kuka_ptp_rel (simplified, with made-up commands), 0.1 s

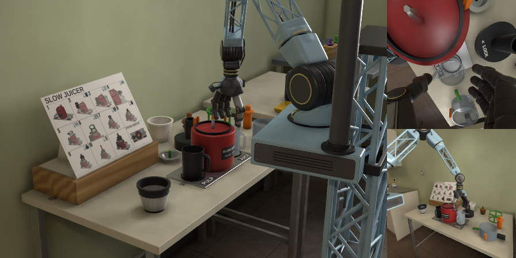R joints 30 41 -17 111 21 31 -27, 509 -425 168, 0 0 -100, 83 -56 0, 90, tips 0 -57 176, 30 55 178, 0 56 178, -30 54 178. Torso joints 571. Base. Camera -353 1665 957, 41 -84 -35, -90 -44 0

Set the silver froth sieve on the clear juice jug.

PTP_REL {A1 -2.60, A2 -0.99, A3 -1.65, A4 -0.52, A5 -0.03, A6 1.92, A7 4.20}
GRIP(98.4)
SET_thumb({thumb_x 0.0, thumb_y -3.5, thumb_z 0.0})
SET_index({index_x 0.0, index_y 3.5, index_z 0.0})
SET_middle({middle_x 0.0, middle_y 3.6, middle_z 0.0})
SET_ring({ring_x 0.0, ring_y 3.6, ring_z 0.0})
